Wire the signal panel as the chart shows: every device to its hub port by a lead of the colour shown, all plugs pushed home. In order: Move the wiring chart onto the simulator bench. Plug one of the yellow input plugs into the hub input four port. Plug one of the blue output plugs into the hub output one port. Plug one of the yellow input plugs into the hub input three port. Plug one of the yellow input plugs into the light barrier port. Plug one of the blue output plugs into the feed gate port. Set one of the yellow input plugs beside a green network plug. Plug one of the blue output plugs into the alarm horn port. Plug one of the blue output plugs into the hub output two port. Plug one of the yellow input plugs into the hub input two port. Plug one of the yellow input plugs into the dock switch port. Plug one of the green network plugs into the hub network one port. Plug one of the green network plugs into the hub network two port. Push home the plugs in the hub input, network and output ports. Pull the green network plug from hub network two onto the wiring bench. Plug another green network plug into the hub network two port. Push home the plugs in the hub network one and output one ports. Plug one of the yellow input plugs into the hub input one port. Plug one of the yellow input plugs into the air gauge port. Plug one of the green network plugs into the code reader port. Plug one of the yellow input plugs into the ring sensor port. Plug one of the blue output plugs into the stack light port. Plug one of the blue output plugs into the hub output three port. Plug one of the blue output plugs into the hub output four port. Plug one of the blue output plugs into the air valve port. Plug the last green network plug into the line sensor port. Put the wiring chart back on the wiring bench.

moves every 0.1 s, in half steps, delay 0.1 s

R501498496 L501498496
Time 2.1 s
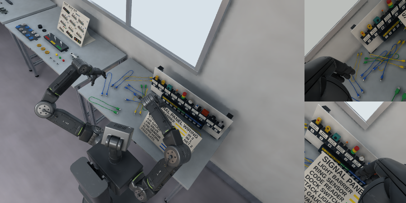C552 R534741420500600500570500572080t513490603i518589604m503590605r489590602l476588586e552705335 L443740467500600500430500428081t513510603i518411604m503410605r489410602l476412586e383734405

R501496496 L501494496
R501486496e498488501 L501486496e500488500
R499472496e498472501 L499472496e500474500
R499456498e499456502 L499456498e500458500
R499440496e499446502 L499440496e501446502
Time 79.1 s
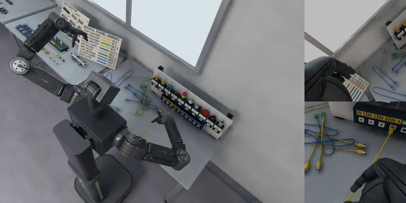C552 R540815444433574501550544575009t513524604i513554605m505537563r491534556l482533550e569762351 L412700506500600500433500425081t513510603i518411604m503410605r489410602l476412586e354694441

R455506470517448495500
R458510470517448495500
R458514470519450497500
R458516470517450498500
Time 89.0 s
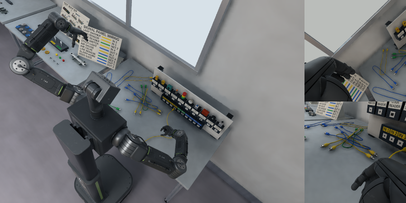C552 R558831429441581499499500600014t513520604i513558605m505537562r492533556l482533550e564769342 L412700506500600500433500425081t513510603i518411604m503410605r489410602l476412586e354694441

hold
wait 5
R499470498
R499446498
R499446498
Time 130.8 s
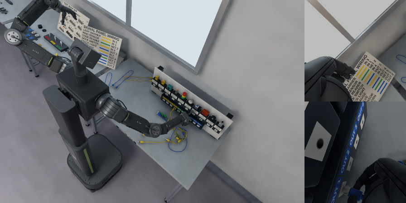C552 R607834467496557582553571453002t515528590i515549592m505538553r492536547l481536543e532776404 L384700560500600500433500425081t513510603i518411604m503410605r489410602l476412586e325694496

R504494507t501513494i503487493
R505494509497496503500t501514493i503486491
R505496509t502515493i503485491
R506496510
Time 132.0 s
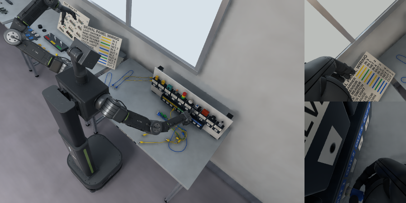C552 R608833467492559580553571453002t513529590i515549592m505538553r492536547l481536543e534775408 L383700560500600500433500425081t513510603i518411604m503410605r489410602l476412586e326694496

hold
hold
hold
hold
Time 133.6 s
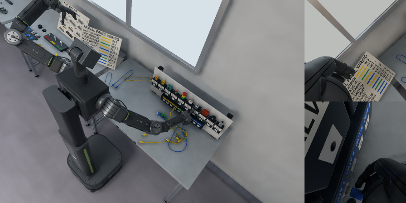C552 R608833468492559580553571453010t515523590i514556591m505536561r492535553l482533549e533775407 L383700560500600500434500425081t513510603i518411604m503410605r489410602l476412586e326694496

R500498497i500499500
R502486485
R503474468t500497500i500503500m499500502r500499501
R489464443
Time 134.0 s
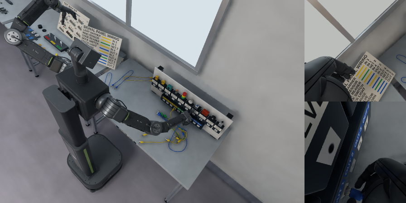C552 R608833467492559580553571453010t515524590i514556591m505537563r492535554l482533550e533775407 L383700560500600500433500425081t513510603i518411604m503410605r489410602l476412586e326694496

R472462423i500502500m500500499
R460466421e485484386
R457474434
R467482457
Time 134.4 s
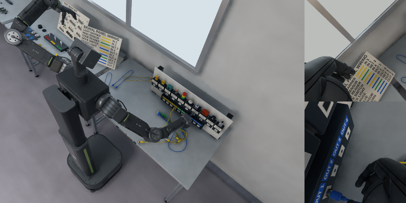C552 R604828456493560580553570452014t514521591i514558591m505537563r492534555l482533550e532774394 L383700560500600500433500425081t513510603i518411604m503410605r489410602l476412586e325694496

hold
hold
hold
hold
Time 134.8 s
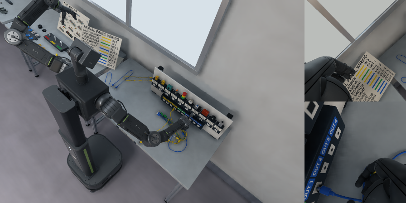C552 R601826453492559580553571453014t515521591i514558591m505537563r492534555l482533550e530772386 L383700560500600500434500425081t513510603i518411604m503410605r489410602l476412586e326694496

hold
hold
hold
hold
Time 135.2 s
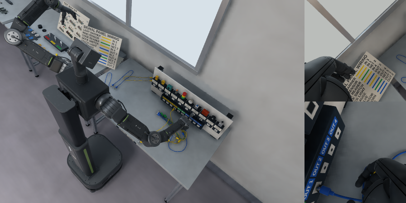C552 R601826452492559580553571453014t515521591i514558591m505537563r492534555l482533550e530772385 L383700560500600500433500425081t513510603i518411604m503410605r489410602l476412586e326694496

hold
hold
hold
hold
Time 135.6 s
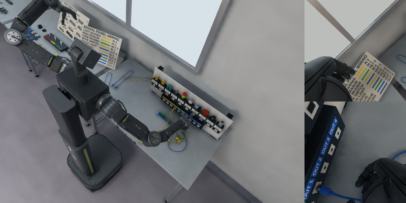C552 R601826453492559580553571453014t515521591i514558591m505537563r492534555l482533550e530772385 L384700560500600500433500425081t513510603i518411604m503410605r489410602l476412586e326694496

hold
hold
hold
hold
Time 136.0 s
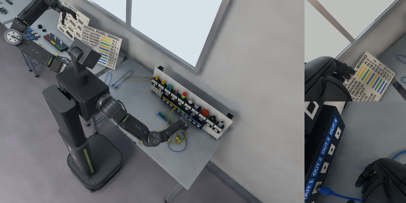C552 R601826453492559580553571453014t515521591i514558591m505537563r492534555l482533550e530772385 L384700560500600500433500425081t513510603i518411604m503410605r489410602l476412586e326694496

hold
hold
hold
hold
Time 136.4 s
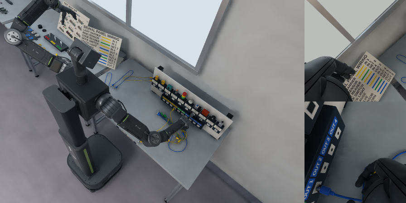C552 R601826453492559580553571453014t515521591i514558591m505537563r492534555l482533550e530772385 L384700560500600500433500425081t513510603i518411604m503410605r489410602l476412586e326694496

hold
hold
hold
hold
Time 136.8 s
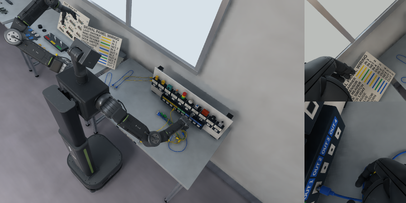C552 R601826453492559580553571453014t515521591i514558591m505537563r492534555l482533550e530772385 L384700560500600500433500425081t513510603i518411604m503410605r489410602l476412586e326694496

hold
hold
hold
hold
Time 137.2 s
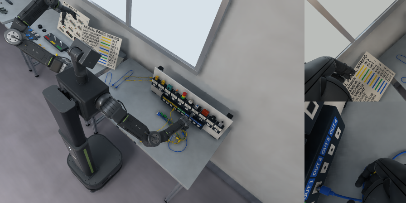C552 R601826453492559580553571453014t515521591i514558591m505537563r492534555l482533550e530772385 L384700560500600500433500425081t513510603i518411604m503410605r489410602l476412586e326694496

hold
hold
hold
hold
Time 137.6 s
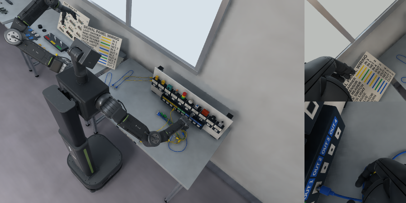C552 R601826453492559580553571453014t515521591i514558591m505537563r492534555l482533550e530772385 L384700560500600500433500425081t513510603i518411604m503410605r489410602l476412586e326694496

hold
hold
hold
hold
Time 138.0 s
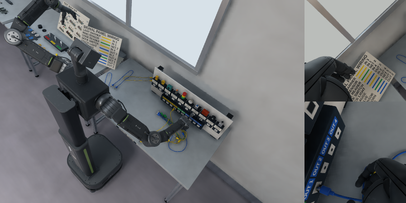C552 R601826453492559580553571453014t515521591i514558591m505537563r492534555l482533550e530772385 L384700560500600500433500425081t513510603i518411604m503410605r489410602l476412586e326694496

hold
hold
hold
hold
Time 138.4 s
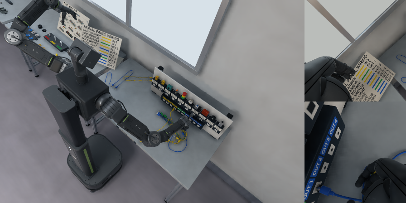C552 R601826453492559580553571453014t515521591i514558591m505537563r492534555l482533550e530772385 L384700560500600500433500425081t513510603i518411604m503410605r489410602l476412586e326694496

hold
hold
hold
hold
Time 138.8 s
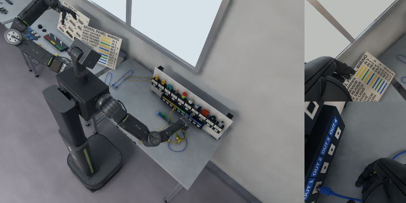C552 R601826453492559580553571453014t515521591i514558591m505537563r492534555l482533550e530772385 L384700560500600500433500425081t513510603i518411604m503410605r489410602l476412586e326694496

hold
hold
hold
hold
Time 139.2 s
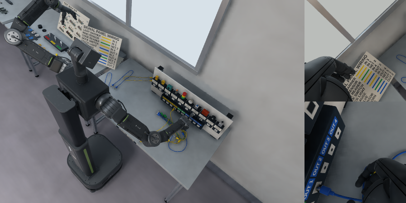C552 R601826453492559580553571453014t515521591i514558591m505537563r492534555l482533550e530772385 L384700560500600500433500425081t513510603i518411604m503410605r489410602l476412586e326694496

hold
hold
hold
hold
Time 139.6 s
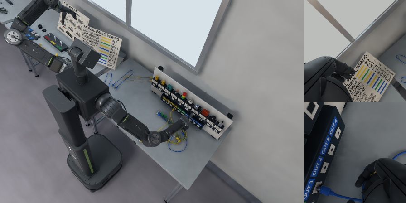C552 R601826453492559580553571453014t515521591i514558591m505537563r492534555l482533550e530772385 L384700560500600500433500425081t513510603i518411604m503410605r489410602l476412586e326694496

hold
hold
hold
hold
